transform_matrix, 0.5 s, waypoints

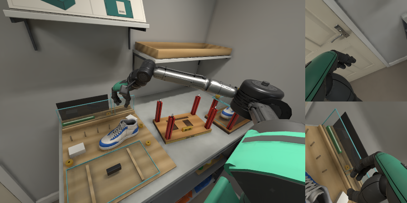R 563 -299 174, 15 -12 -98, 92 38 10, 23, tips 15 28 124, 23 65 125, 6 66 125, -10 40 66, -21 39 59. L 444 285 371, 0 1 -100, -100 0 0, 96, tips 15 12 123, 21 -106 124, 4 -106 125, -13 -107 122, -28 -104 102. Base. Head -42 26. Camera 128 -61 492, 61 -60 -52, -66 -75 9
right matrix: -0.359 0.921 0.152 0.563 0.918 0.378 -0.122 -0.299 -0.170 0.096 -0.981 0.174; gripper: 0.023; thumb: 0.015 0.028 0.124; index: 0.023 0.065 0.125; middle: 0.006 0.066 0.125; ring: -0.010 0.040 0.066; little: -0.021 0.039 0.059
left matrix: 0.002 -1.000 0.000 0.444 -1.000 -0.002 0.006 0.285 -0.006 0.000 -1.000 0.371; gripper: 0.096; thumb: 0.015 0.012 0.123; index: 0.021 -0.106 0.124; middle: 0.004 -0.106 0.125; ring: -0.013 -0.107 0.122; little: -0.028 -0.104 0.102
base: 0.000 0.000 0.000
head: -0.728 0.451

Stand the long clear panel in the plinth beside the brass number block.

right matrix: 0.164 0.986 0.023 0.702 0.987 -0.164 -0.007 -0.154 -0.003 0.024 -1.000 0.172; gripper: 0.021; thumb: 0.015 0.029 0.124; index: 0.023 0.066 0.125; middle: 0.006 0.065 0.125; ring: -0.010 0.040 0.067; little: -0.021 0.039 0.060
left matrix: 0.002 -1.000 -0.001 0.445 -1.000 -0.002 0.005 0.286 -0.005 0.001 -1.000 0.371
